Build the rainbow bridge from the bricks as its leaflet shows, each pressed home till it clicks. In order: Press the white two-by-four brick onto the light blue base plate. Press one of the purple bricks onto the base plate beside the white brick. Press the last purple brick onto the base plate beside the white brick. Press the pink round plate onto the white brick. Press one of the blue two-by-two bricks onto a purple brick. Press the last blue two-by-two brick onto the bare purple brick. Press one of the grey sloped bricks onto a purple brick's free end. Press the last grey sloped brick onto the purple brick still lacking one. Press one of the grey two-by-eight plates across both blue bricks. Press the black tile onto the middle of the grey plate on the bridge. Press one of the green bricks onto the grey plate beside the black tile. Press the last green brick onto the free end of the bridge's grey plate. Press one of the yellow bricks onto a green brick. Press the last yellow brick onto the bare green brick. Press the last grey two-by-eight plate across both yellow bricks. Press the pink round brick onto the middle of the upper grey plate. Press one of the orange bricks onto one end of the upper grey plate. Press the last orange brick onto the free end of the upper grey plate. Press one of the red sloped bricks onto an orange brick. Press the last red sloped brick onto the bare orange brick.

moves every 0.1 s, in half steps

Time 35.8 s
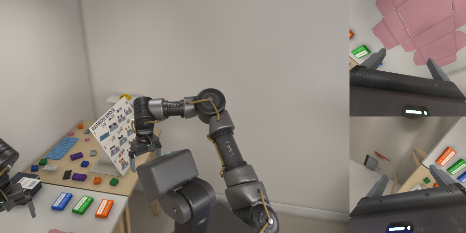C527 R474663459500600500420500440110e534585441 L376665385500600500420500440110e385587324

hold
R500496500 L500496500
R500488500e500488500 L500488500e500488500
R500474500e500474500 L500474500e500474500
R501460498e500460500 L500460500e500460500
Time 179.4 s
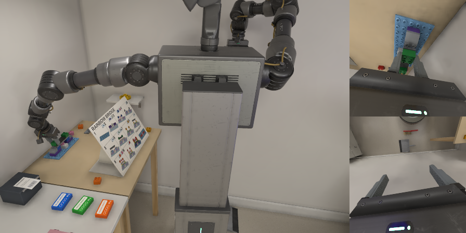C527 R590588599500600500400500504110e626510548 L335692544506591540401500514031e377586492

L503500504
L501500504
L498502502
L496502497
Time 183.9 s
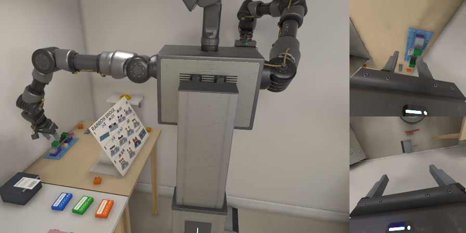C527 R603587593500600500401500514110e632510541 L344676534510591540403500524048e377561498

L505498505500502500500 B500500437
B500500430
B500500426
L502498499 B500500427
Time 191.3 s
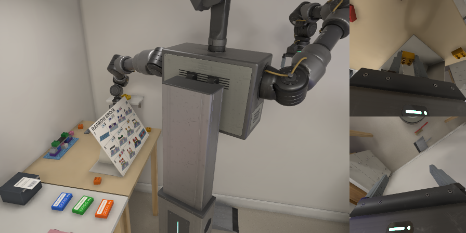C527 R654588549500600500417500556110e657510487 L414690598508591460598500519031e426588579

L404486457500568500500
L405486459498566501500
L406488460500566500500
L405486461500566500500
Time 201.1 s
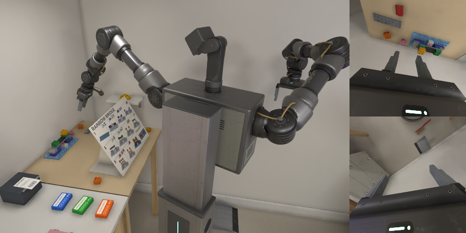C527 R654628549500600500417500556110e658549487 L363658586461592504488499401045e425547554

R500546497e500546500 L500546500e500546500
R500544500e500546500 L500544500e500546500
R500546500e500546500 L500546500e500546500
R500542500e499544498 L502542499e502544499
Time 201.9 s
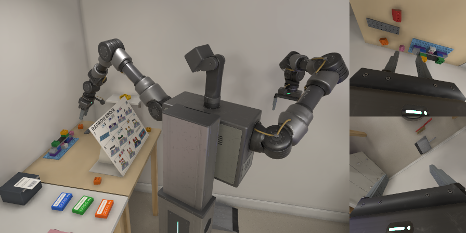C527 R654641549500600500417500556110e657563487 L363671586461592504488499401045e426562554

hold
hold
R500502500
hold
L505500506500498500503
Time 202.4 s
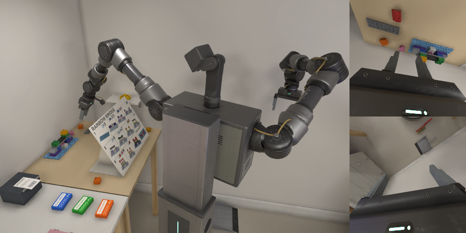C527 R654641549500600500417500556110e657563487 L363671586461592504488499401045e426562554

L516502520502490499500
L531502539502482496500
L546502558503476495500
L559500576505470493500
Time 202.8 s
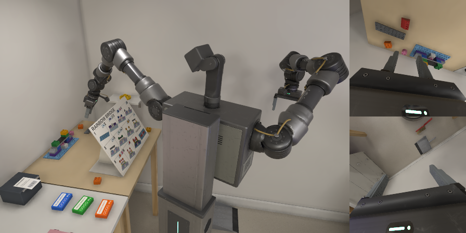C527 R654641549500600500417500556110e657563487 L370671594464593501501501400048e428563558

L569500588507466492500
L574500595507462492500
L577502595508460491500
L579502595508460491500
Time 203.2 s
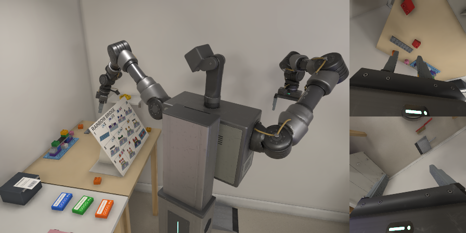C527 R654641549500600500417500556110e657563487 L384671613469595497527505404048e432567568

L583502593508462491500
L589502582508462491500
L603502564508460491500
L614500539508460491500
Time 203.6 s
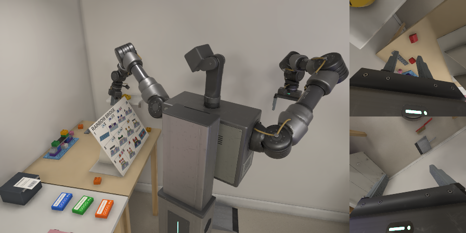C527 R654641549500600500417500556110e657563487 L403672628476597494552508415048e439572577

L620498509508462491500
L621498485508462491500
L620498465507460489500
L614500454507460489500
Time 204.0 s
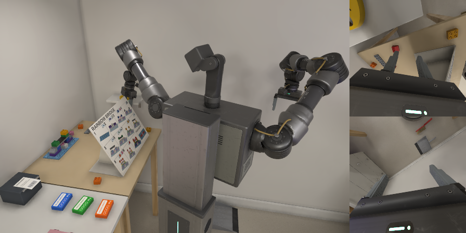C527 R654641549500600500417500556110e657563487 L427671624484598494573508432048e440568576

L613502450507460489500
L612508448505462491500
L612518448505460491500
L603538453507460492500
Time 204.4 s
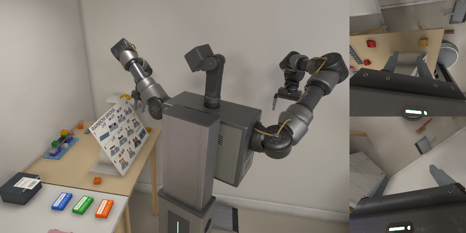C527 R654641549500600500417500556110e657563487 L449674614491599495589506455048e437566571

L587566461508460491500
L564586471507462489500
L540594483505466491500
L519582492504472492500
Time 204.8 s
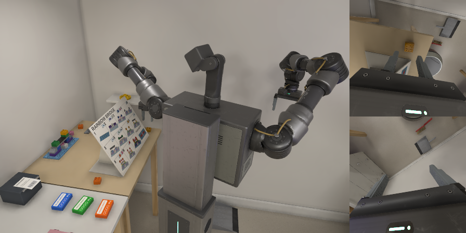C527 R654641549500600500417500556110e657563487 L460690609497600498597502478048e432577575

L507564497505480493500
L504542499505486496500
L502520499
L500506500
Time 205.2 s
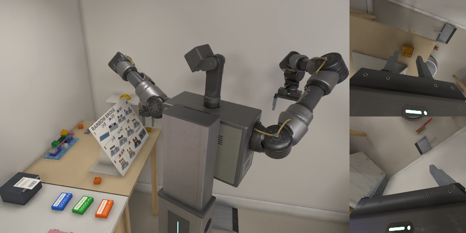C527 R654641549500600500417500556110e657563487 L461698609500600500599500486048e430585578

hold
hold
L500514500
L498530501
L498540501499500498500
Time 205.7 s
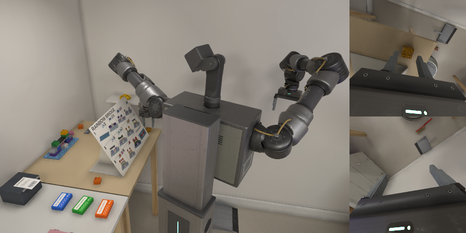C527 R654641549500600500417500556110e657563487 L461700609500600500599500486048e430587579

L498538501
L498528501
L500518500
hold
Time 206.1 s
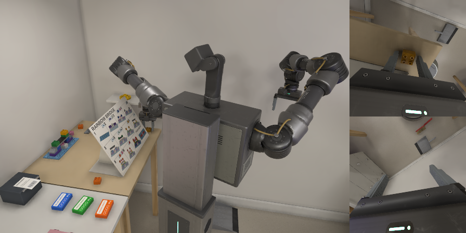C527 R654641549500600500417500556110e657563487 L461706610500600499599500486048e430591581

hold
L500500500
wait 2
L500500500500500500460
L500500500500500500460
L500500500500500500460
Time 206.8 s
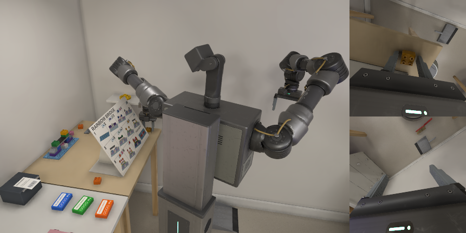C527 R654641549500600500417500556110e657563487 L461707610500600499599500486043e430592581

L500498500500500500460
L500498500500500500469
hold
L502488499
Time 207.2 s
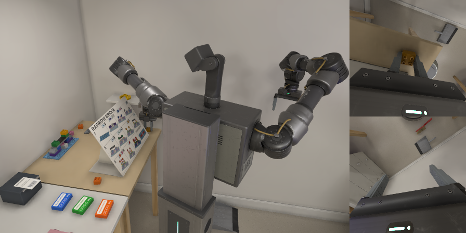C527 R654641549500600500417500556110e657563487 L461707610500600499599500486031e430592581

L500466500
L500438500
L499414498
L502394499
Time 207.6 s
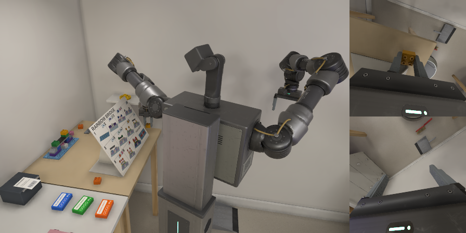C527 R654641549500600500417500556110e657563487 L461696610500600500599499486031e429584577

L500380497
L494372499
L483372501
L459382507e508426437
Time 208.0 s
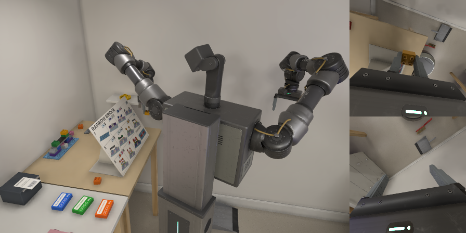C527 R654641549500600500417500556110e657563487 L460672610500600500599500486031e430568566

L432402514
L404428518
L384458522
L372482523
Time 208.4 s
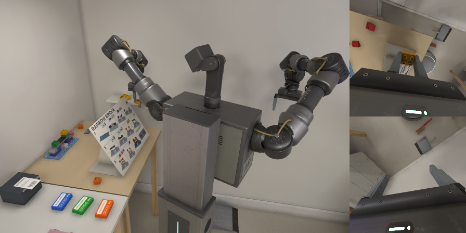C527 R654641549500600500417500556110e657564487 L443656613501600499599499486031e429560556

L368496524
L368500524
L370502523
L371502525
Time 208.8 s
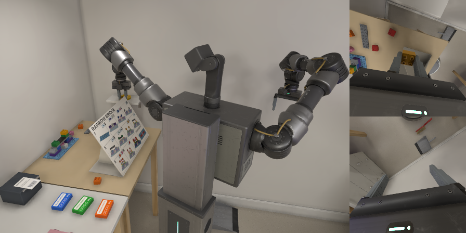C527 R654641549500600500417500556110e657564487 L417655618501600499599499486031e427563557

L371502525
L371502522
L367502517
L369502500
